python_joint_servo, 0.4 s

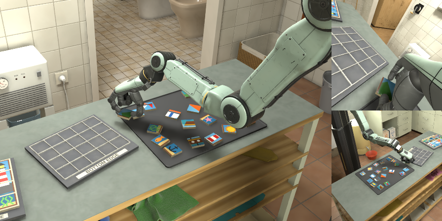R joints 17 21 76 21 -66 -25, 697 -95 48, -2 12 -99, 99 11 0, 26, tips 22 25 129, 22 86 131, 8 54 76, -14 51 67. Torso joints 742. Base. Camera -22 860 891, 41 -71 -57, -85 -52 4
arm.servo_j([0.300, 0.366, 1.326, 0.368, -1.147, -0.430])
arm.gripper.move(0.026)
arm.move_thumb(0.022, 0.025, 0.129)
arm.move_index(0.022, 0.086, 0.131)
arm.move_middle(0.008, 0.054, 0.076)
arm.move_ring(-0.014, 0.051, 0.067)
torso.move(0.742)
base.move(0.000, 0.000, 0.000)

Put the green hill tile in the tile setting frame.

arm.servo_j([0.096, 0.373, 1.312, 0.184, -1.050, -0.097])
arm.gripper.move(0.011)
arm.move_thumb(0.022, 0.034, 0.127)
arm.move_index(0.024, 0.077, 0.128)
arm.move_middle(0.008, 0.053, 0.077)
arm.move_ring(-0.014, 0.052, 0.067)
